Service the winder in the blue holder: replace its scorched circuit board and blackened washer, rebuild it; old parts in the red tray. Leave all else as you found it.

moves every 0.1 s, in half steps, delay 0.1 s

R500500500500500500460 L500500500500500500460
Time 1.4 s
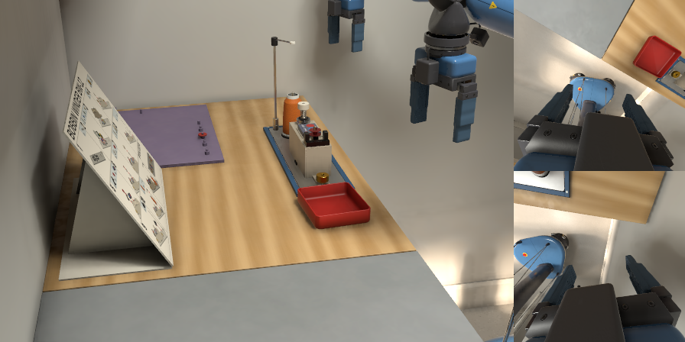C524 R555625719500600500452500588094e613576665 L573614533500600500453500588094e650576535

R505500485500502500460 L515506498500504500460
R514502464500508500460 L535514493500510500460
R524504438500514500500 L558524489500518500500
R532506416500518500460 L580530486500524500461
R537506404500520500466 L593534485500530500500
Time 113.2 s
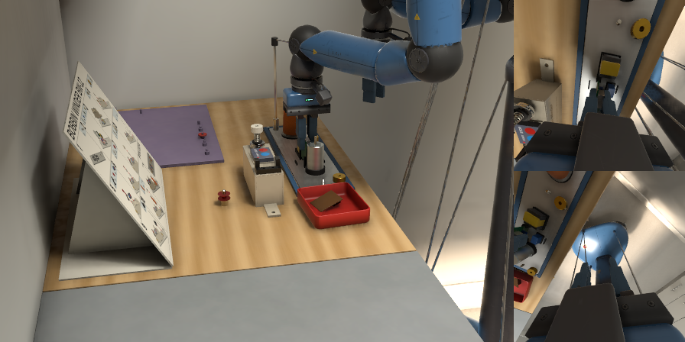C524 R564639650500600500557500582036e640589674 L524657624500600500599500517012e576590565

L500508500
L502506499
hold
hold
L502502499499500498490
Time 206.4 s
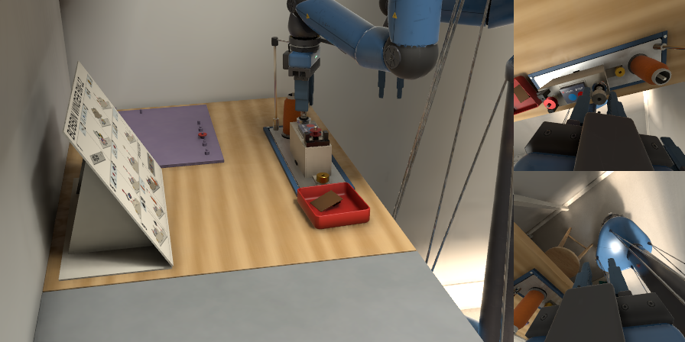C524 R580649684500600500598500481033e654584656 L524639640499600500540500592034e568591574

L500498500500608500500
L500500500500608500500
L500500500500606500500
L500500500500608500500
L500500500500608500500
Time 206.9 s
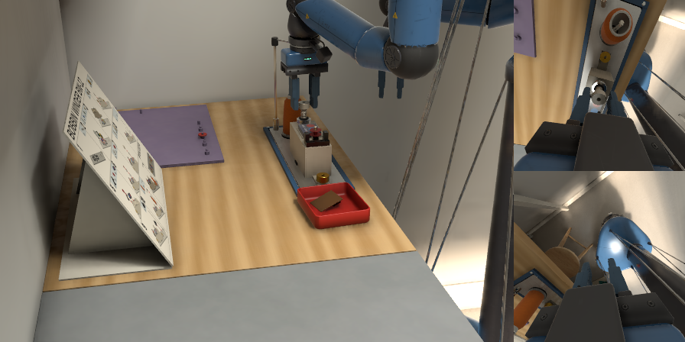C524 R580649684500600500598500481033e654584656 L523639640500600501599500514034e568591574

L500500500498608501500
L500500500498606501500
L500500500500606500500
L500500500500608500500
L500498500500608500500
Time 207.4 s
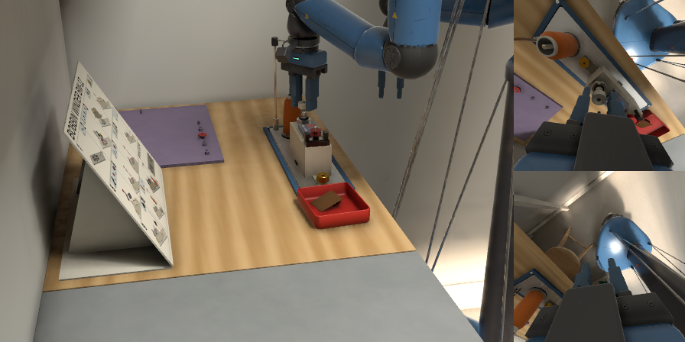C524 R580649684500600500598500481033e654584656 L523639640500600500563500423034e568591574

L500498500500606500500
L500500500500606500500
L500500500500600500466
L500500500500566500500
L500500500500528500500
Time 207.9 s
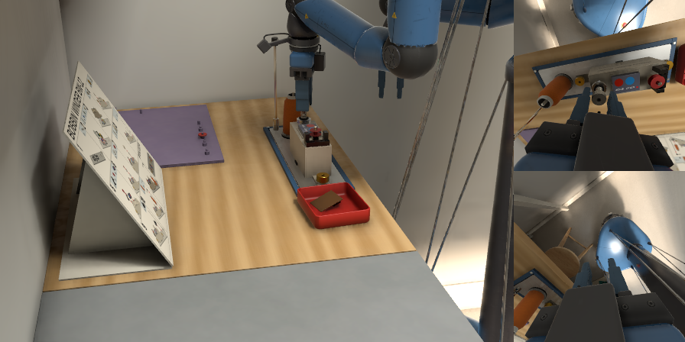C524 R580649684500600500598500481033e654584656 L523639640500600500473500404034e568591574

L500500500500508500500
hold
hold
hold
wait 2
L500498500500454500500
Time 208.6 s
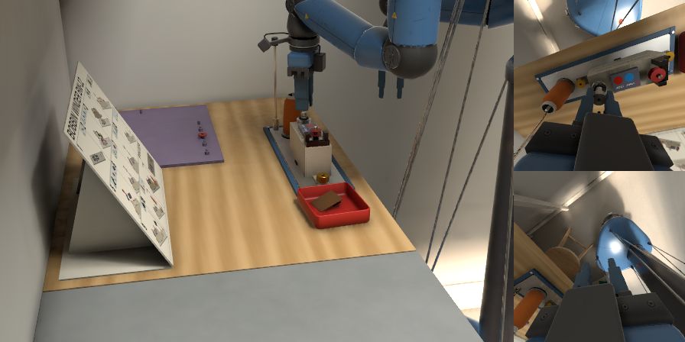C524 R580649684500600500598500481033e654584656 L523639640500600500467500406023e568591574

L500498500500410500500
L500498500500394500500
L500498500500394500500
L500498500500394500500
L500498500500392500500
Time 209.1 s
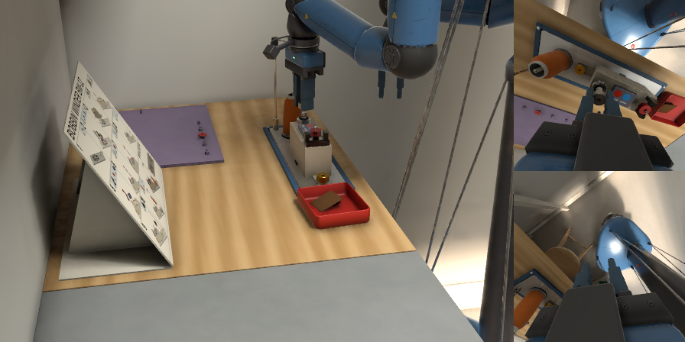C524 R580649684500600500598500481033e654584656 L523639640500600500548500412023e568591574

L500498500500392500500
L502498499500392500500
L502498499500392500500
L502498499500394500500
L502498499500394500500
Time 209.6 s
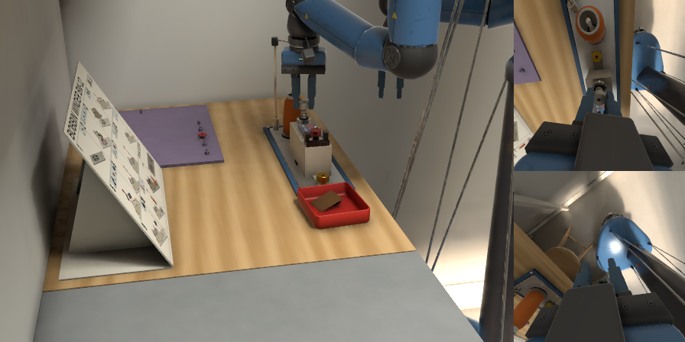C524 R580649684500600500598500481033e654584656 L523639640500600500600500496023e568591574

L502498499500392500500
L502498499500392500500
L502498499500392500500
L502498499500394500500
L502498499500394500500
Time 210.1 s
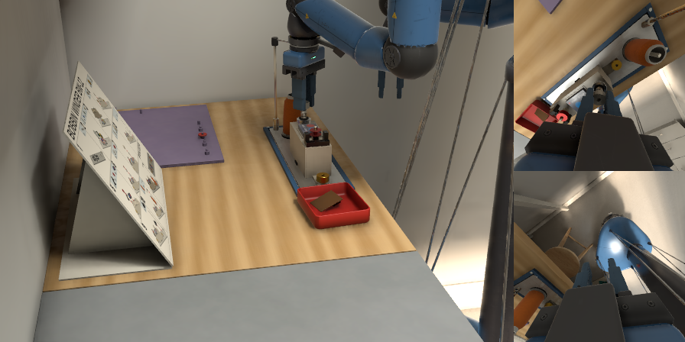C524 R580649684500600500598500481033e654584656 L523639640500600500555500583023e568591574

L502498499500392500500
L502498499500392500500
L502498499500392500500
L502498499500392500500
L502498499500394500500
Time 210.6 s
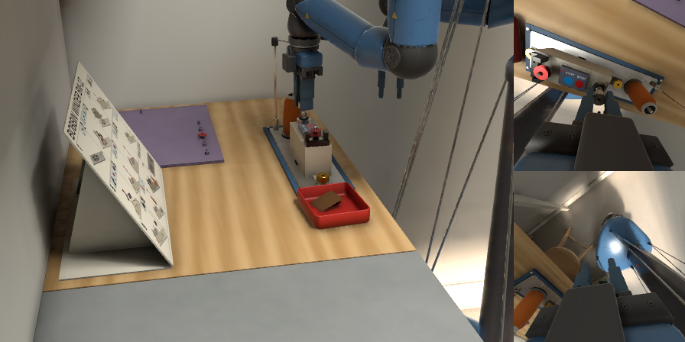C524 R580649684500600500598500481033e654584656 L523639640499600500458500591023e568591574

L502498499500400500511
L502498499500434500500
L502498499500478500500
L502498499500536500500
L500500500500586500500
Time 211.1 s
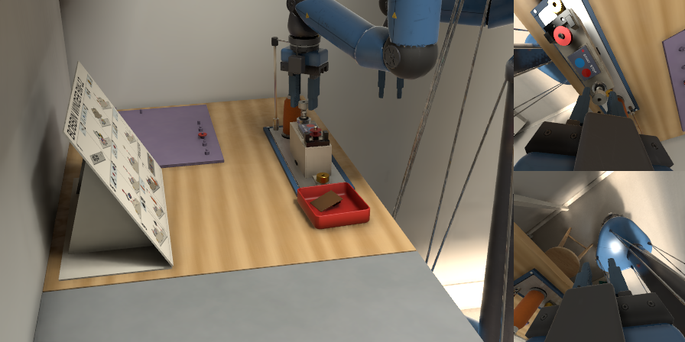C524 R580649684500600500598500481033e654584656 L523639640500600500417500555034e568591574

L498500501500604500500
L498500501499606498500
L500500500500608500500
L500500500500608500500
L500500500500608500500
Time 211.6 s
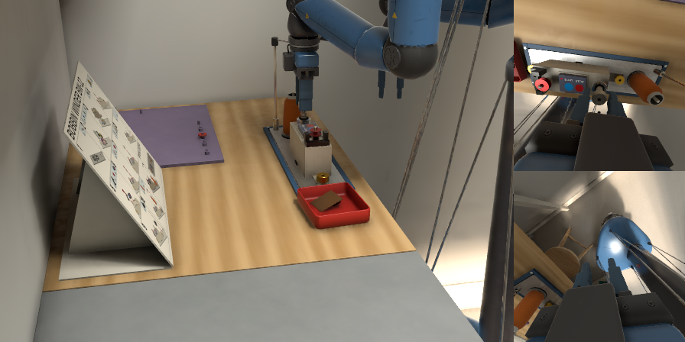C524 R580649684500600500598500481033e654584656 L523639640500600500500500600034e568591574

L500500500500606500500
L502500499500606500500
L500498500500608500500
L500498500500608500500
L500500500500608500500
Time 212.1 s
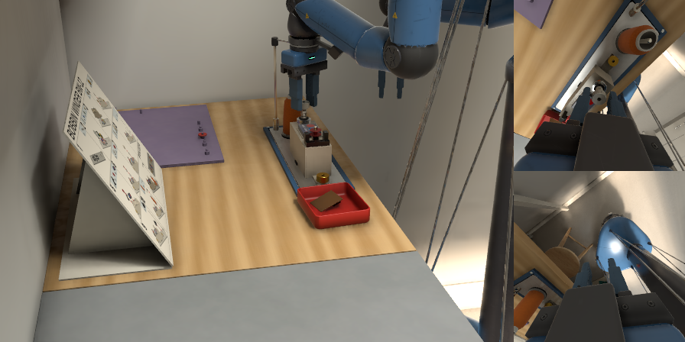C524 R580649684500600500598500481033e654584656 L523639640500600500585500552034e568591574

L500500500500606500500
L500500500500606500500
L500500500500608500500
L500500500500608500500
L500498500500606500500
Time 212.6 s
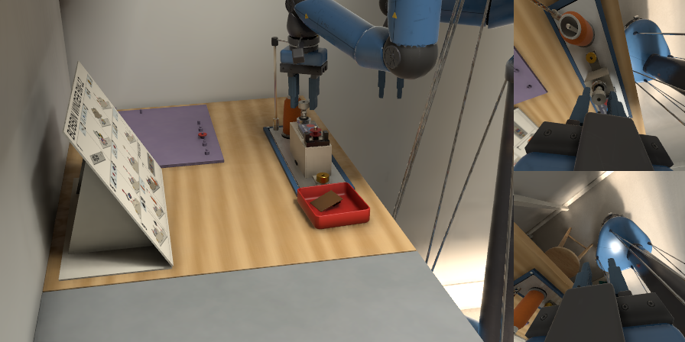C524 R580649684500600500598500481033e654584656 L523639640501600500589500454034e568591574

L500498500501606502500
L500500500501608502500
L502500499500608500500
L500500500500606500500
L500500500500600500466
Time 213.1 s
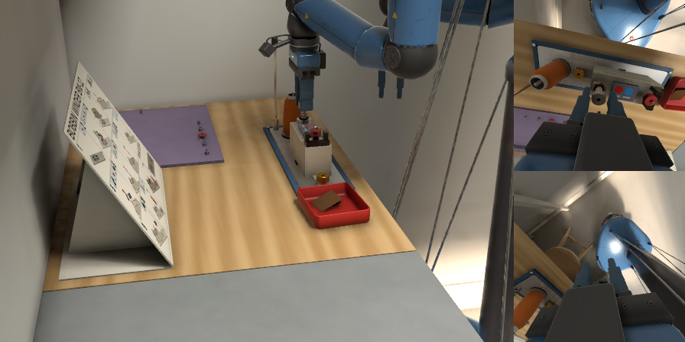C524 R580649684500600500598500481033e654584656 L524639640500600500507500400034e568591574

L500500500500566500500
L500500500500528500500
L500500500500508500500
hold
hold
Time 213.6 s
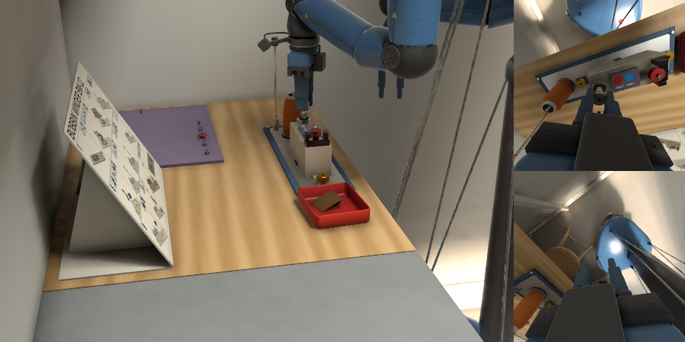C524 R580649684500600500598500481033e654584656 L523639640500600500466500406023e568591574

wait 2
L500498500500454500500
L500498500500408500500
L500498500500394500500
L500498500500394500500
L500498500500394500500
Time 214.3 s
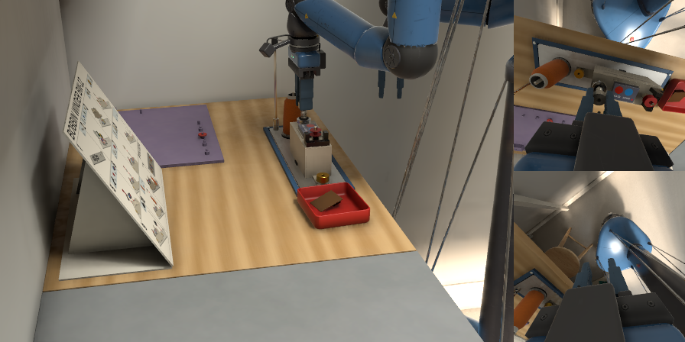C524 R580649684500600500598500481033e654584656 L523639640500600500530500405023e568591574

L500498500500392500500
L500498500500392500500
L500498500500392500500
L502498499500392500500
L502498499500394500500
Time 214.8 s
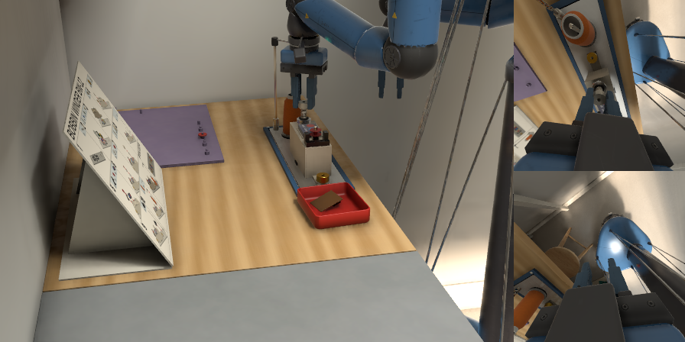C524 R580649684500600500598500481033e654584656 L523639640500600501597500476023e568591574

L502498499500394500500
L502498499500392500500
L502498499500392500500
L502498499500392500500
L502498499500394500500
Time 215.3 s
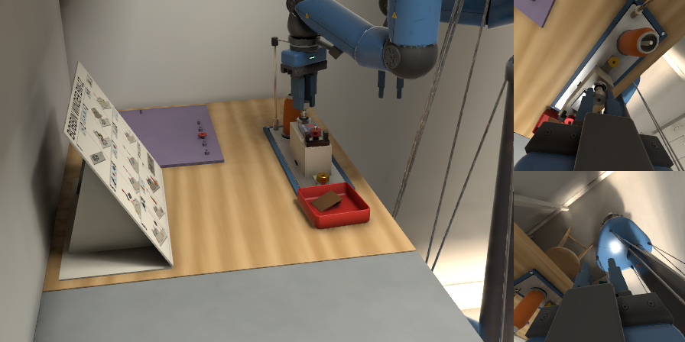C524 R580649684500600500598500481033e654584656 L523639640499600500571500570023e568591574

L502498499500394500500
L502498499500392500500
L502498499500392500500
L502498499500392500500
L502498499500392500500
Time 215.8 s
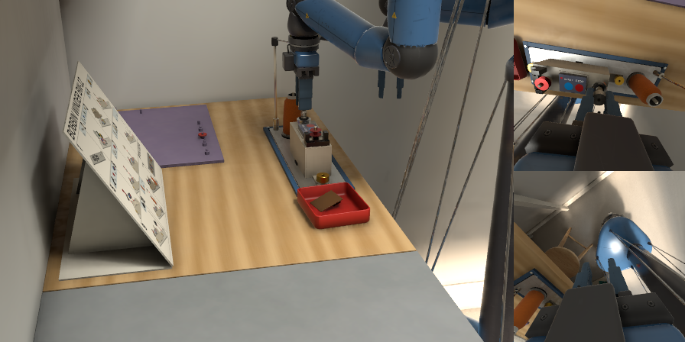C524 R580649684500600500598500481033e654584656 L523639640499600500477500597023e568591574

L502498499500394500500
L502498499500400500511
L503498501500434500500
L503500501500478500500
L502500499500538500500
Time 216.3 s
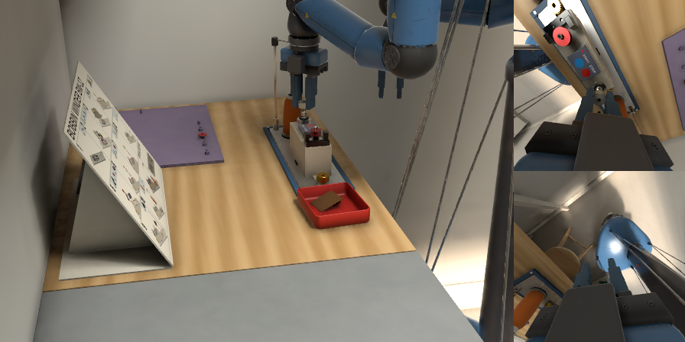C524 R580649684500600500598500481033e654584656 L523639640500600499414500551023e568591574

L502500499500586500500
L501498502500606500500
L501498502500608500500
L500500500500606500500
L499500498499606498500
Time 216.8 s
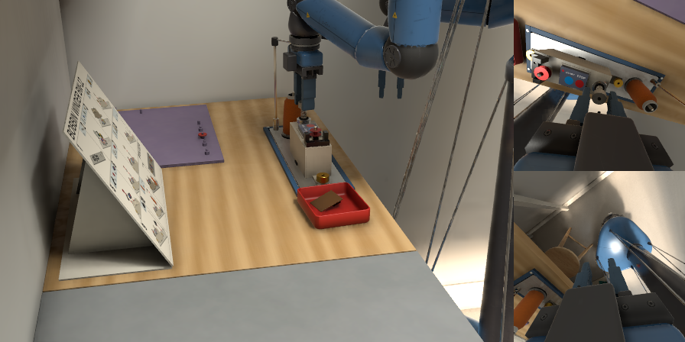C524 R580649684500600500598500481033e654584656 L524639640499600500480500598034e568591574

L499500498499608498500
L500500500500608500500
L501500502500606500500
L500498500500606500500
L500498500500608500500
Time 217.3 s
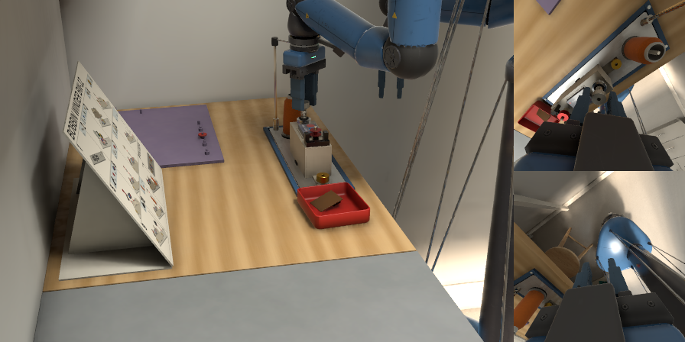C524 R580649684500600500598500481033e654584656 L524639640500600500573500569034e568591574

L500500500500608500500
L500500500500608500500
L500500500500608500500
L500500500500606500500
L500500500500606500500
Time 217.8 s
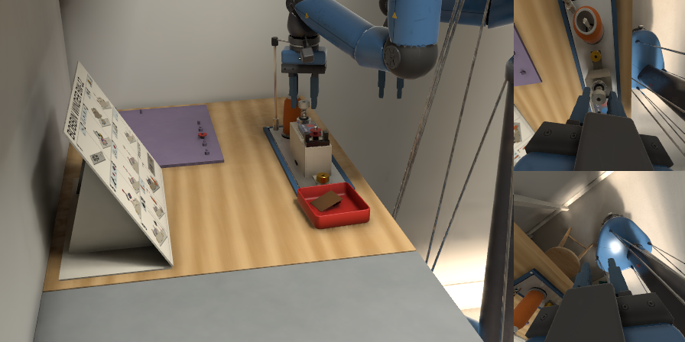C524 R580649684500600500598500481033e654584656 L523639640500600500596500473034e568591574

L500500500500608500500
L500500500500608500500
L500498500500606500500
L500498500500608500500
L500500500500608500500
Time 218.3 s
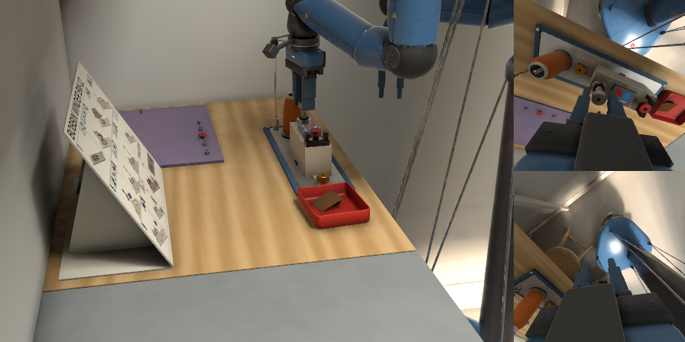C524 R580649684500600500598500481033e654584656 L523639640500600500528500404034e568591574

L500500500500600500466
L500500500500566500500
L500500500500528500500
hold
hold
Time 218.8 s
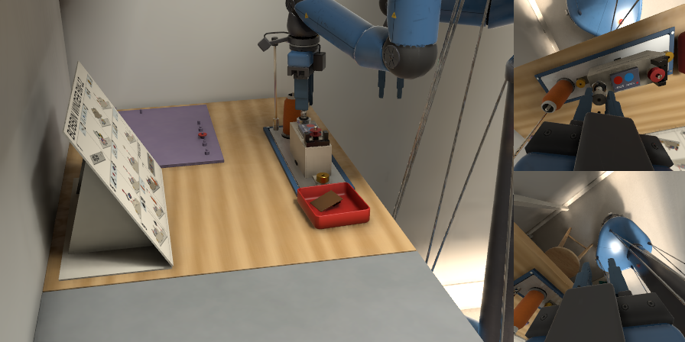C524 R580649684500600500598500481033e654584656 L523639640500600500467500406025e567591574

hold
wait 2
L500498500500454500500
L500498500500408500500
L500498500500394500500
L500496500500392500500
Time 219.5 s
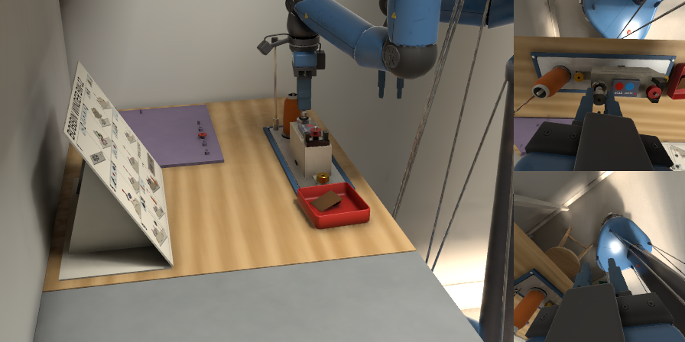C524 R580649684500600500598500481033e654584656 L523639640501600500510500401024e567591574

L500496500500390500500
L502498499500390500500
L502498499500392500500
L500498500500392500500
L500498500500392500500
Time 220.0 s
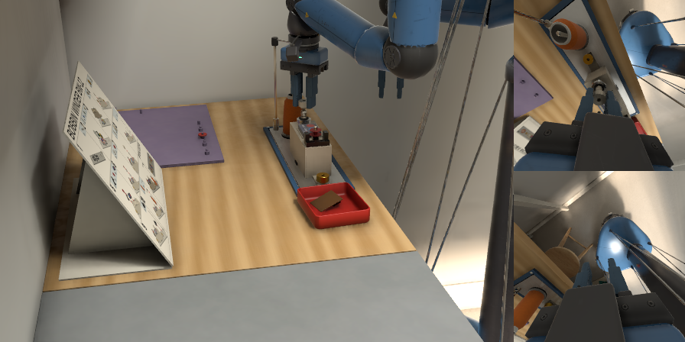C524 R580649684500600500598500481033e654584656 L524638640500600500591500459024e568591574

L500498500500400500500
L500498500500436500500
hold
L500500500
hold
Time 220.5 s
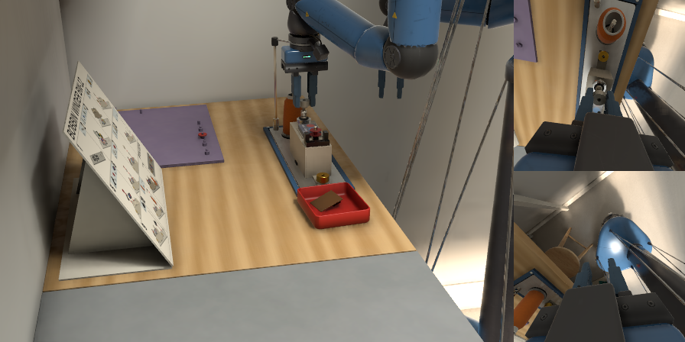C524 R580649684500600500598500481033e654584656 L523638640500600500599500516024e568591574

hold
L500496500
L500492500
L500492500
L500492500
hold
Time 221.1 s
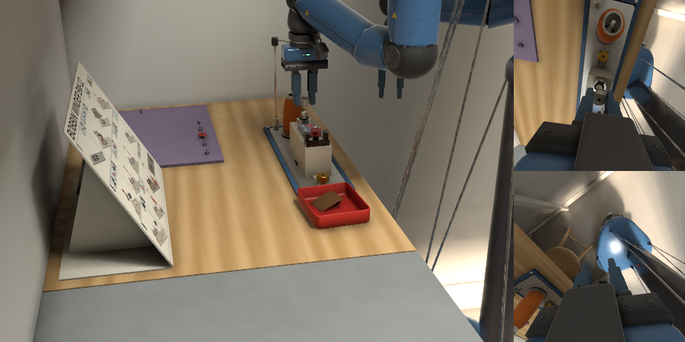C524 R580649684500600500598500481033e654584656 L523636640500600500599500516024e568591574

hold
hold
L486498485
L471496466
L458498448
L449504440
